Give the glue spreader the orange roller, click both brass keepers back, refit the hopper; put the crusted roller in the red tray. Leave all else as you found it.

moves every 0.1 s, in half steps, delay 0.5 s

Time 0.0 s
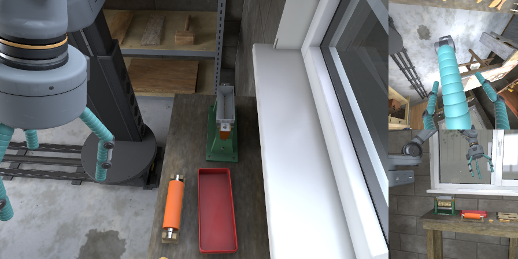C555 R442586290470592474565499424128e431495353

hold
B500500504
B500500513
B500500525
B500500538
B500500549
B500500559
B500500566
B500500571
B500500575
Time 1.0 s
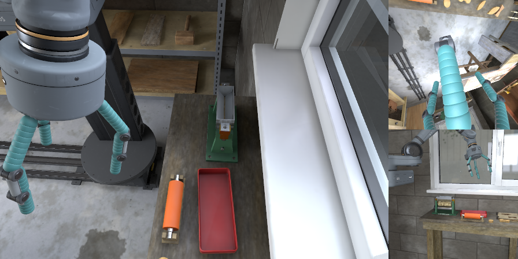C555 R449586293472592473569499427128e434495355

B500500576
B500500574
B500500570
B500500564
B500500557
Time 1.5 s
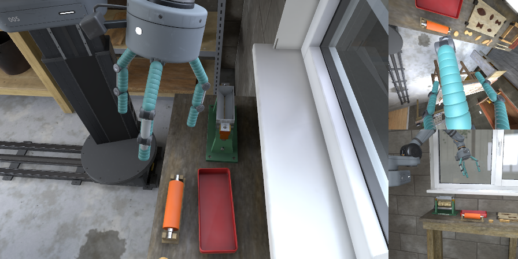C555 R482586314479592467584499446128e452495369

B500500548
B500500537
B500500525
B500500512
hold
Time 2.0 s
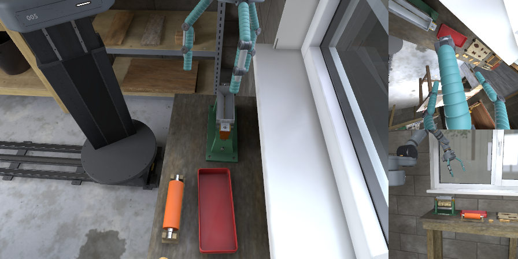C555 R511586346489592462595499470128e468495391

hold
hold
hold
R500502502500504498468
R498504502502512498500
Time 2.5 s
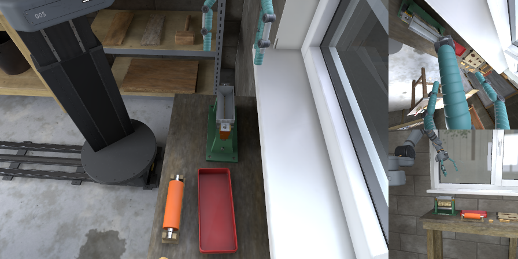C555 R520586360493592461598499480128e473495402

R493510503505520495500
R493514507507528493500
R492514509508534491500
R492514509508536491500
R490516508510536492500
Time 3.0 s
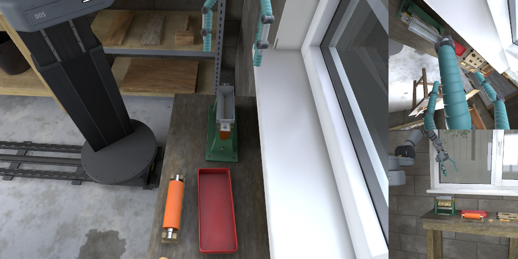C555 R520586359493592462597498478124e473495402

R491516506510536492500
R491516506510536492500
R492516509508536491500
R492516509508536491500
R492516511510536492500
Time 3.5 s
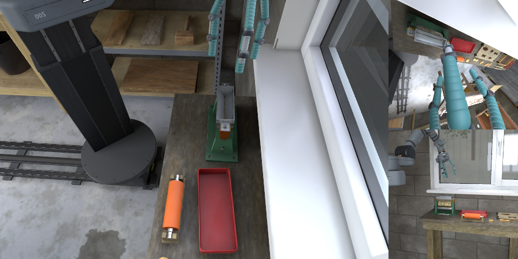C555 R518590361489595471586495450096e474496400

R492516509510536490500
R493516507508536489500
R493514507508536491500
R492514509510534492500
R492516509510534492500
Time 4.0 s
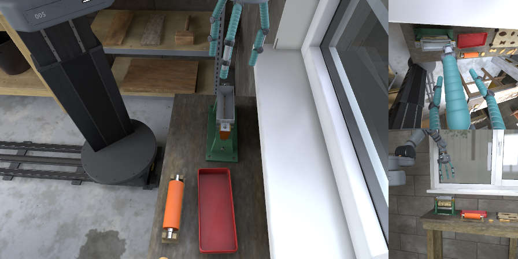C555 R515594364489598483563494423096e474497396

R495516507510536492500
R495516507510536492500
R495516507508536491500
R495518507508536491500
R495516507510536490500
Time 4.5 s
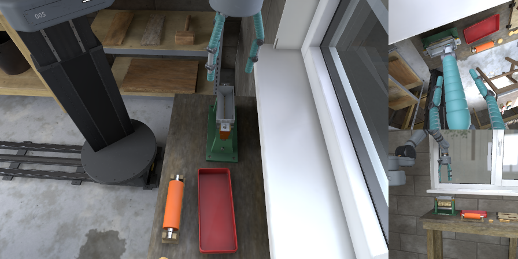C555 R513598366493600494533496406096e472497392

R495516505510536490500
R493516505508536491500
R495516505508536491500
R497516506508536491500
R495516505510536492500
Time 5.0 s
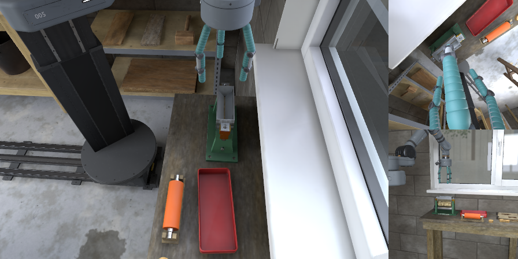C555 R512603368501600503499503400096e469496390

R495518505510536492500
R495518503508536491500
R497516506508536491500
R497516506508536491500
R495516503508536491500e494502501
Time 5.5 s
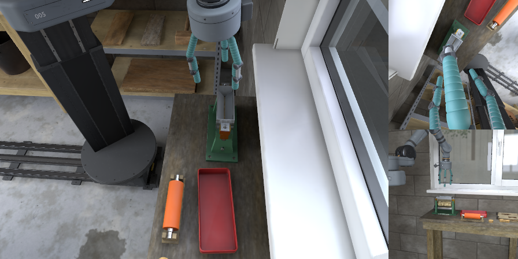C555 R511608369512599509465513407096e466495387

R495516503510534490500e494504501
R497516507510534490500e494504499
R495518505508536491500
R493518503507538493500
R495516503508536491500
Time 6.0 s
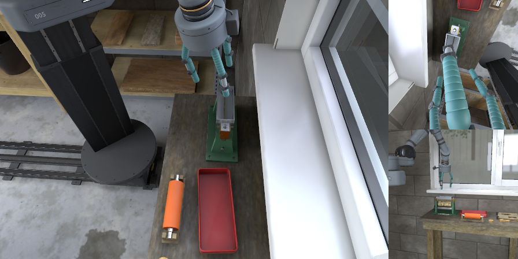C555 R509613371523597511437523426096e464494385

R497516506508536491500
R497516504508536491500
R497516504510538492500
R495518503510538492500
R495516503508536491500
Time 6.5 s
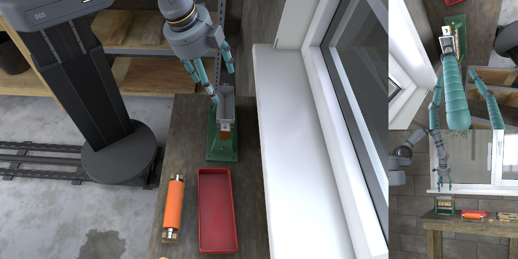C555 R508617372535593508418535454096e463496386

R497514504505530493500
R497512504505526495500
R498508500503518496500
R498504500502508498500
hold
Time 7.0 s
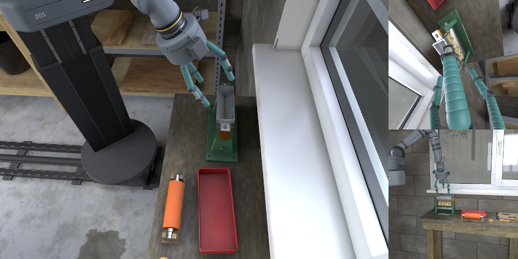C555 R507622373545589502411545488096e461501389

R502500500500500500500
hold
hold
hold
hold
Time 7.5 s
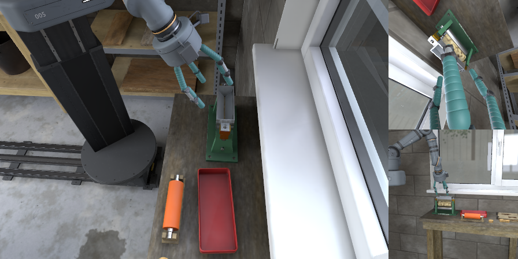C555 R506624373548588498413548505096e459504392

hold
R504510499500502498500
R511524496
R521540494500502498500
R528552491498504498500
R527552495
R522542500
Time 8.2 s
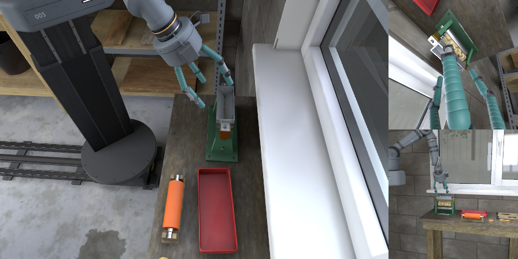C555 R507624373548588498413548504096e459504392

R516530501
R511516498500500500460
R506508499500500500460
R502504498500500500460
R500502500500500500460
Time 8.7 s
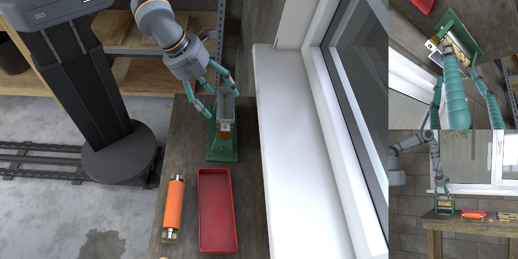C555 R512635372550587497414550506096e464515390

R500500500500500500460
R500500500500500500490
R500500500500500500490
R500500500500500500490
hold
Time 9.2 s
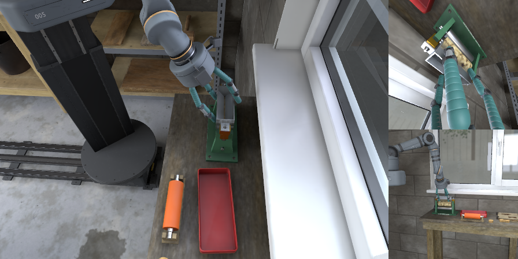C555 R515640372550587497413550506081e466520390

hold
R500490500
R500478500
R496466499
R487464502
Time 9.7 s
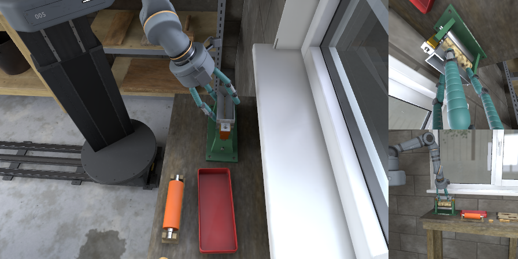C555 R515640372550587497414550506075e466520390

R467474504
R444486504
R430498503500500498500
R422506504
R414514504
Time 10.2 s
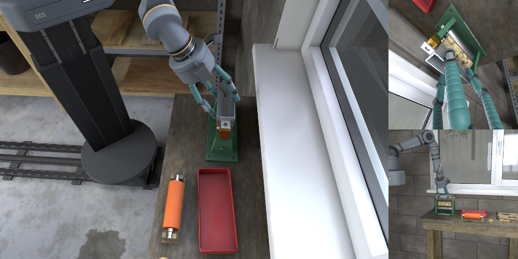C555 R515636372549587496413550506075e466516390

R413522506
R424544506
R436568502
R461586501
R484596501
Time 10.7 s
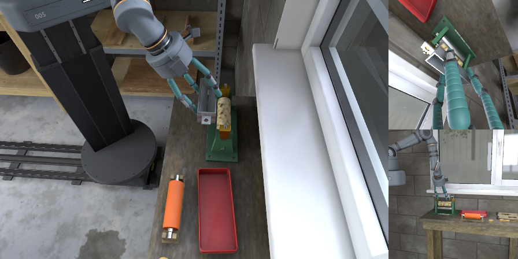C555 R499633373551586496414551506075e455512389

R494592501
R498582502
R500558500
R500534498
R500518500
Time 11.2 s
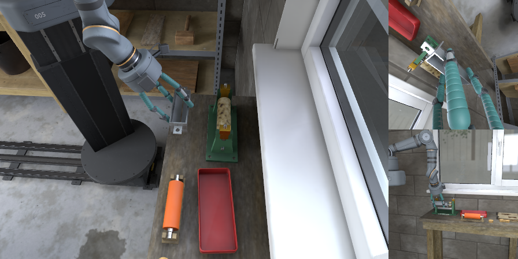C555 R481648374551586497414551506075e442525382

R500512500
R500506500
hold
hold
R498504500500500502515
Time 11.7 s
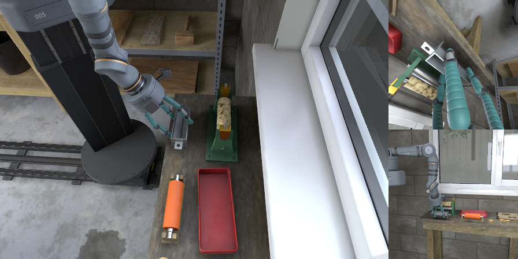C555 R481667374550586497414550506075e443544379

hold
R500502500500500500500
hold
hold
hold
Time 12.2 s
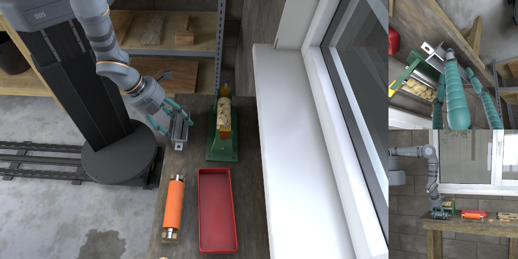C555 R481668374550586497414550506075e443546379

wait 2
R494488501
R486474501
R473452501
R467436502
R479436506501500496500
